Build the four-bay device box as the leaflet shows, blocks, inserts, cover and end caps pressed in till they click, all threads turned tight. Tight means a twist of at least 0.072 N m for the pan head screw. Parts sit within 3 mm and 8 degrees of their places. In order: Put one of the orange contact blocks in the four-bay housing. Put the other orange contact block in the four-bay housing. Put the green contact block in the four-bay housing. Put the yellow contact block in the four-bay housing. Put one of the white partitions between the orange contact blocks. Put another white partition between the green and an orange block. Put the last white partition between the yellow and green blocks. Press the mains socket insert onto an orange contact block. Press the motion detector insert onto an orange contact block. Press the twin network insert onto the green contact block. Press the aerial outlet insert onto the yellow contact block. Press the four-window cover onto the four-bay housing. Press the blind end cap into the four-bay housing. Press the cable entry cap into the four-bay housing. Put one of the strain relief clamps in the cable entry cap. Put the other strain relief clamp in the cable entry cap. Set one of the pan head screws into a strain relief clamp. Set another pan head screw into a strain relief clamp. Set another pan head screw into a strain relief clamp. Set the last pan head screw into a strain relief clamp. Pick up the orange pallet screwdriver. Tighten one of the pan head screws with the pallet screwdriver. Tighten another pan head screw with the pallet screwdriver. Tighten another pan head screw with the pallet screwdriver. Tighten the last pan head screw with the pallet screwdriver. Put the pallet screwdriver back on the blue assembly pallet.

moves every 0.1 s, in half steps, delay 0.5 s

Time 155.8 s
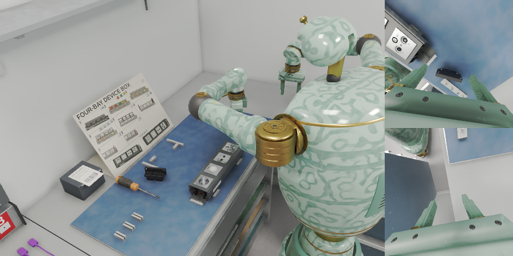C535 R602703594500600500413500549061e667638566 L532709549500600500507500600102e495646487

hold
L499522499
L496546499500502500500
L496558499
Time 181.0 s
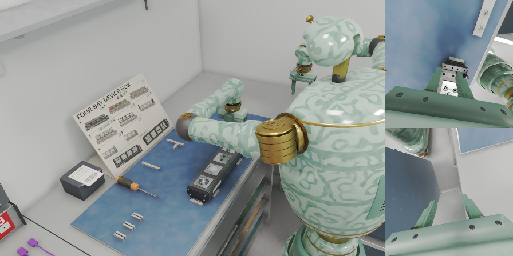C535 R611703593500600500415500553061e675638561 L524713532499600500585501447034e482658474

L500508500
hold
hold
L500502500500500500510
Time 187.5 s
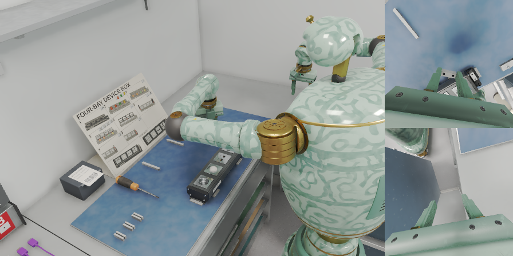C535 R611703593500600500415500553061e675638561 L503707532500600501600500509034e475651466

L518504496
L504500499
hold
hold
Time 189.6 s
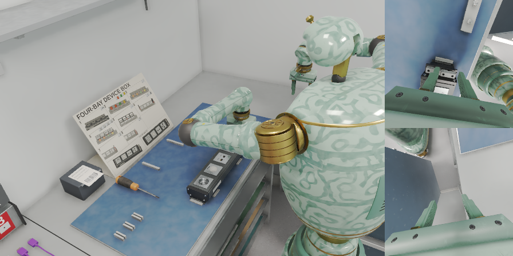C535 R611703593500600500415500553061e675638561 L533720527500600501584500447042e484663473

L501478499
L508478506
L518468519
L536470540
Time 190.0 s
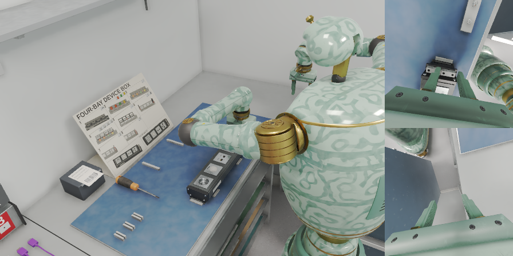C535 R611703593500600500415500553061e675638561 L532719527500600501584500447040e484663474

L555480561
L566496573
L567508574500500500500
L559512563
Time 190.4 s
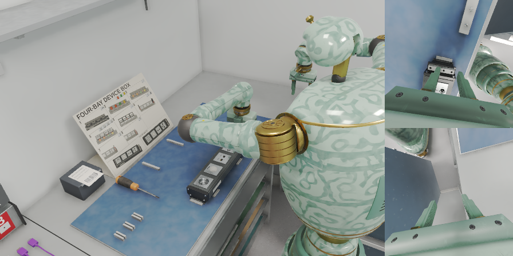C535 R611703593500600500415500553061e675638561 L533714528500600501585500447040e483660475

L544510547
L525506528
hold
L501502501
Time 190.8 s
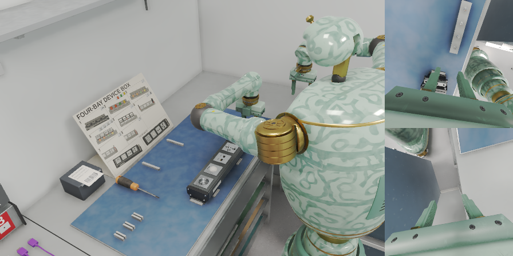C535 R611703593500600500415500553061e675638561 L545711541500600500585500447040e494657486

hold
hold
L497520500500500500482
L494542500
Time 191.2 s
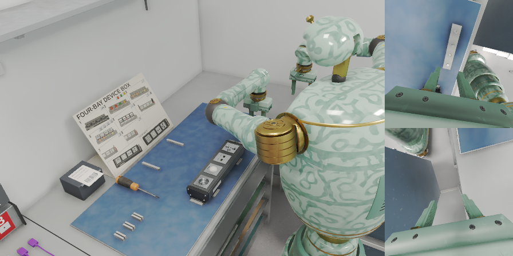C535 R611703593500600500415500553061e675638561 L553713550500600500585500447040e507658494

L494552500
L497550500
L500538500
L501524499
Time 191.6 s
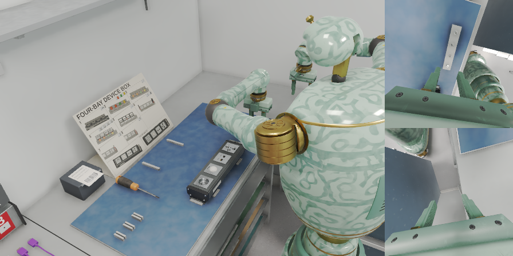C535 R611703593500600500415500553061e675638561 L553713550500600500584500447040e507658494

hold
hold
L500498500
hold
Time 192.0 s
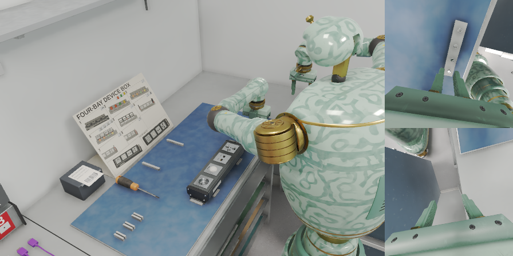C535 R611703593500600500415500553061e675638561 L552724550500600500584500446022e509664492

L500500500500500500478
hold
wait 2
L500496497
L500484497
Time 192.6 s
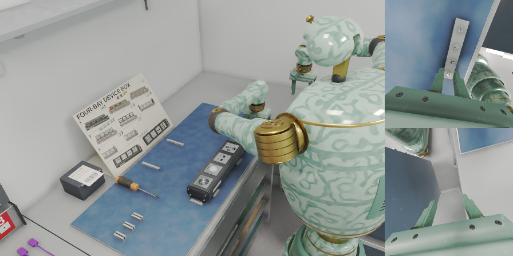C535 R611703593500600500415500553061e675638561 L552726550500600500584500446022e509666492

L500472500
L500460500
L501452499
L501448499
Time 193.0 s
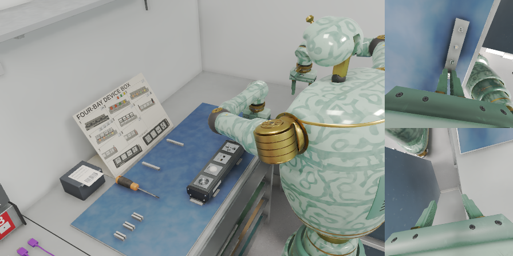C535 R611703593500600500415500553061e675638561 L552726550500600500584500446008e509666492

L497448497
L485450487
L466454474
L442472453
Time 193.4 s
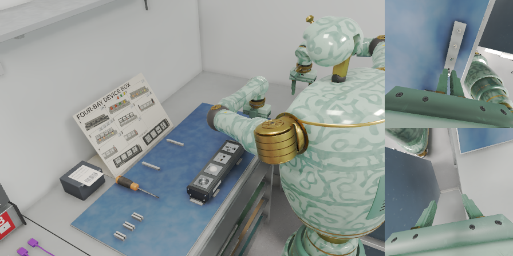C535 R611703593500600500415500553061e675638561 L552721550500600500584500446008e508663493

L423490439
L416508432500500500500
L418520434
L437522447
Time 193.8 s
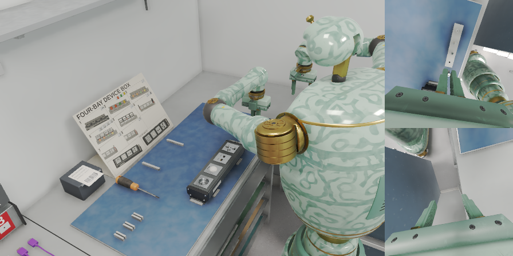C535 R611704593500600500415500553061e675638561 L550709549500600500584500447008e505657493

L456518464
L480510483
L494504494
hold
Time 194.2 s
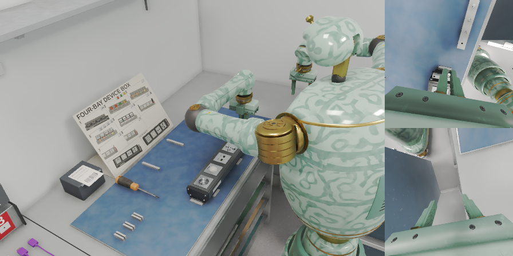C535 R611703593500600500415500553061e675638561 L534708536500600501585501447008e490656482

hold
L501508501501500504500
L503516503503500509500
L503518503503500509500
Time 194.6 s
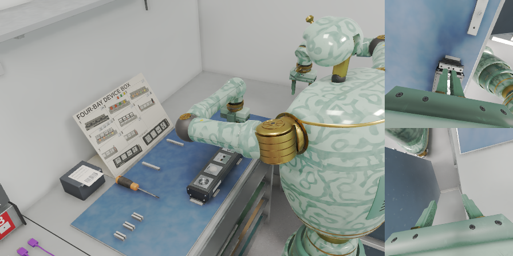C535 R611703593500600500415500553061e675638561 L526711530500600501585500447008e482658473

L501514501
L500510497
L500508494
L499506496
L499506496
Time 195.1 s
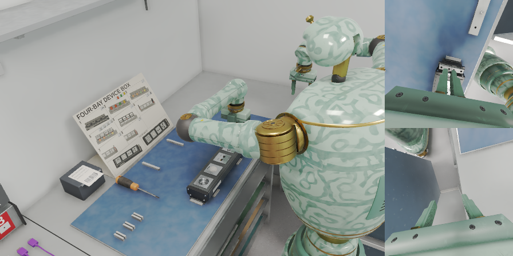C535 R611703593500600500415500553061e675638561 L527713531497600501584503446008e483659474

L499508499
L500510500
L500512500
L501512499
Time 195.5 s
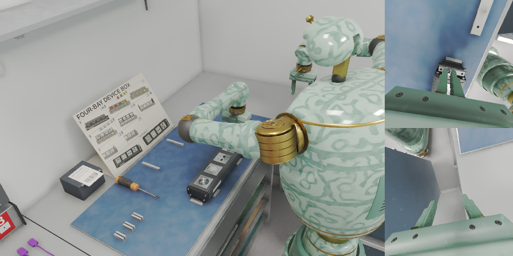C535 R611703593500600500415500553061e675638561 L527715530495600502584505447008e483660474

L501508499
hold
hold
L500498500500500500510
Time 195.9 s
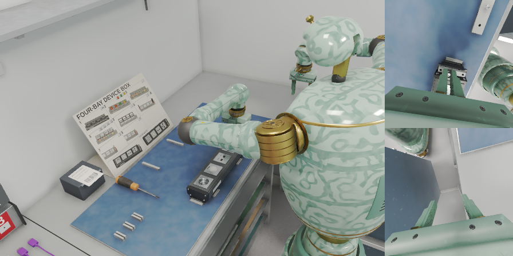C535 R611703593500600500415500553061e675638561 L526717530495600502584505446008e483662474

L500498500500500500505
hold
hold
L500498497
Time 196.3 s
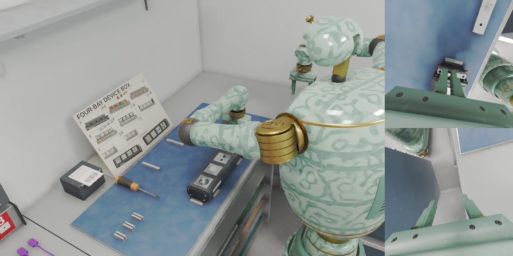C535 R611703593500600500415500553061e675638561 L527719530496600502584505447008e483663473

L500488497
L500478500
L500478500
L503482500
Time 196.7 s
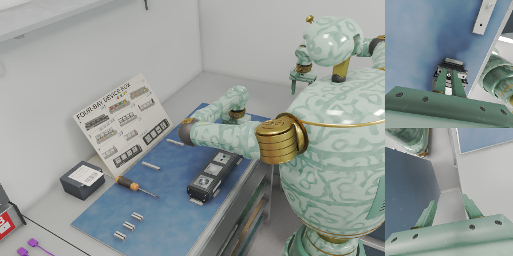C535 R611703593500600500415500553061e675638561 L527719530496600502584505447013e483663473

L513476510
L530468524499500499500
L551472543
L566482558499500496500
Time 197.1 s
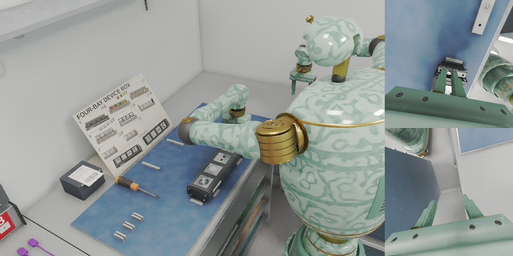C535 R611703593500600500415500553061e675638561 L526717530495600502584505446013e483661474

L574494567
L577502567499500496500
L574510564
L570514560501500496500
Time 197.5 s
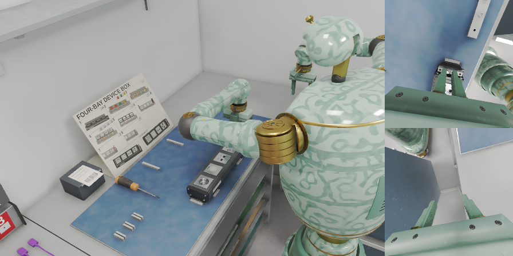C535 R611703593500600500415500553061e675638561 L529712533496600502584504447013e485658477

L555512547
L535508530501500499500
L517506514
hold
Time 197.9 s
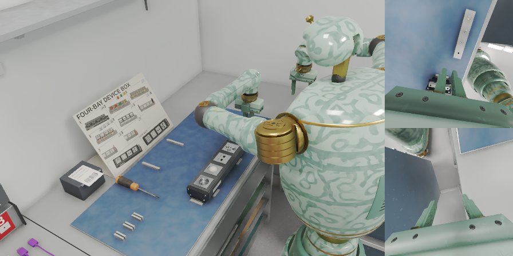C535 R611703593500600500415500553061e675638561 L544710546498600500585502447013e500656490

hold
L500498500
hold
L500502500500500500509
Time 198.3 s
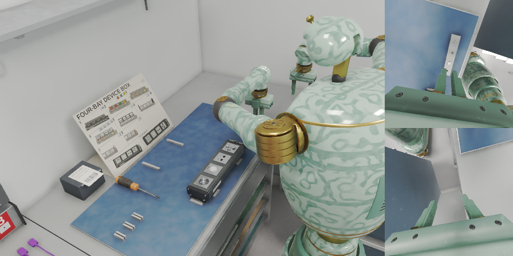C535 R611703593500600500415500553061e675638561 L555712556500600499585500447013e515658497

L499520499
L500540500
L500550500
L500550500
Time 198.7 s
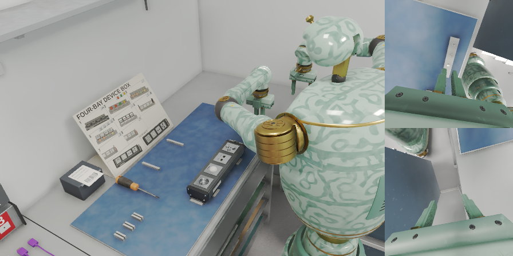C535 R611703593500600500415500553061e675638561 L556713557500600500585500447013e516658497

L499536499
L499522499
L501510499
L501504499
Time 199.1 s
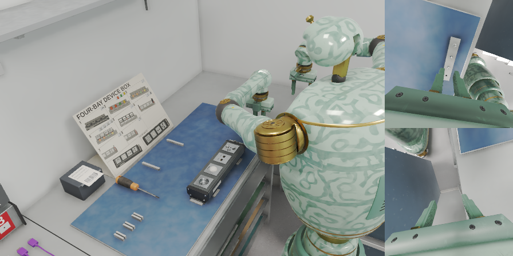C535 R611703593500600500415500553061e675638561 L556718557500600500585500447022e517661497

hold
hold
L500498500500500500478
hold
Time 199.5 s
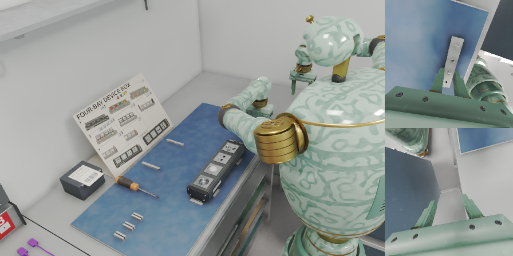C535 R611703593500600500415500553061e675638561 L556725557500600500584500446022e518665496

hold
hold
L500496500
L500486500
L501472499
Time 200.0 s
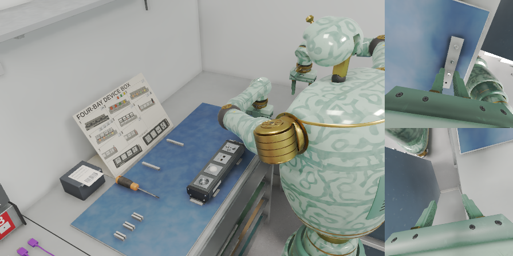C535 R611703593500600500415500553061e675638561 L556726557500600500584500446008e518666496

L500460497
L499452499
L500448500
L499448496
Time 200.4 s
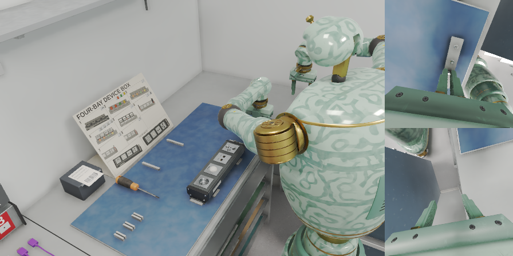C535 R611703593500600500415500553061e675638561 L556726557500600500584500446008e518665496

L489450486
L475454472e453470487
L458466452e429478471
L441478435500500500500e414486458
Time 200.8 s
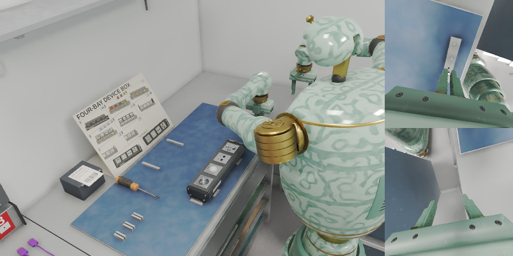C535 R611703593500600500415500553061e675638561 L556718557500600500585500447008e517662497

L434496427
L433508426
L434520425
L438524429499500501500
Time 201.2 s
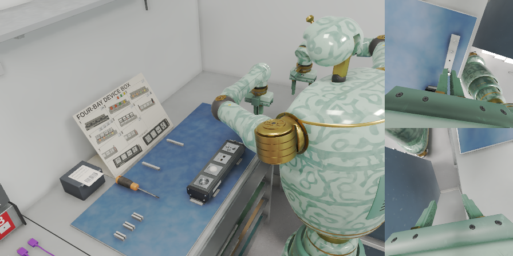C535 R611703593500600500415500553061e675638561 L553708554500600500585500447008e511656496

L452524446
L468518464
L485510482
hold
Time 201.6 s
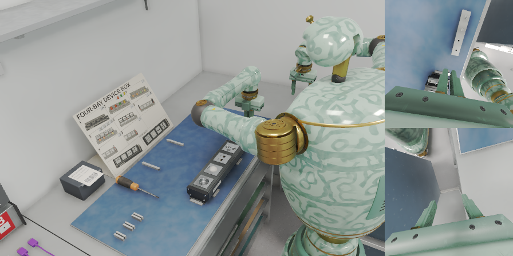C535 R611703593500600500415500553061e675638561 L541706540500600501585501447008e493655486

hold
hold
L501508501503500500500
L500518503
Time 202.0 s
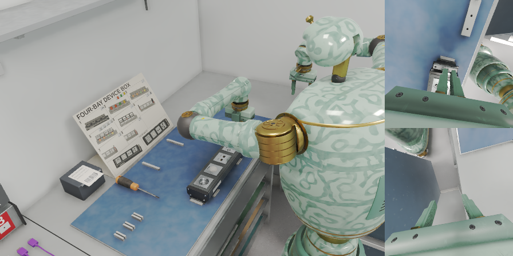C535 R611703593500600500415500553061e675638561 L530710529500600501585501447008e483658475

L500518500
L500514500
L501510499
L500508497
L499506496
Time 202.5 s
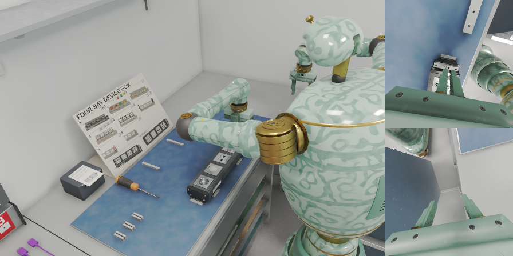C535 R611703593500600500415500553061e675638561 L530711528499600501585501447008e482659474

L499506496
L500508497
L501508499
L500508500
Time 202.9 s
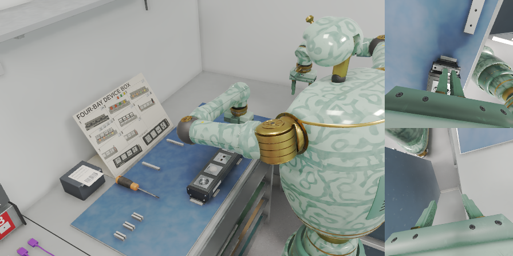C535 R611703593500600500415500553061e675638561 L530715528500600501585501447008e483661473

L500506500
hold
hold
hold
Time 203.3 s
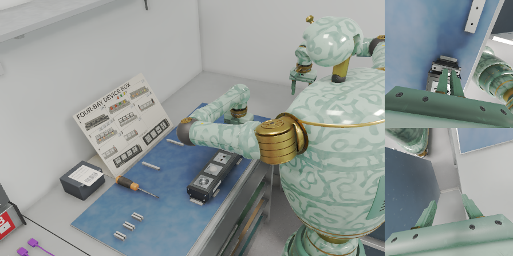C535 R611703593500600500415500553061e675638561 L530717528500600501585501447008e483662473

R500498500500500500461 L500498500501500499510
L500498500501500499505
L500500497500500500500
R501500499 L501500499
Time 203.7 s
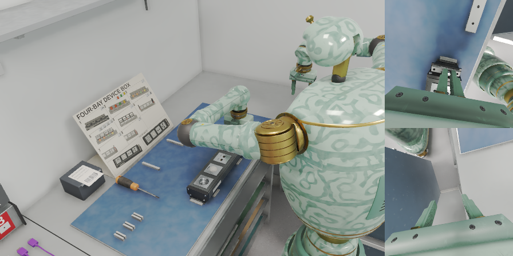C535 R611703593500600500415500553061e675638561 L530718528500600501585501447008e483663473

hold
hold
hold
hold
R490498493 L499492499
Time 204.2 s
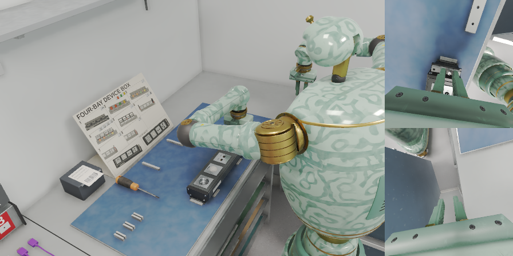C535 R611703593500600500415500553022e675638561 L530718528500600502585501447018e483663472

R473498484 L499482499
R446498468 L500478500
R421500454
R403500444 L493478490
R396498440501502501500 L478450477
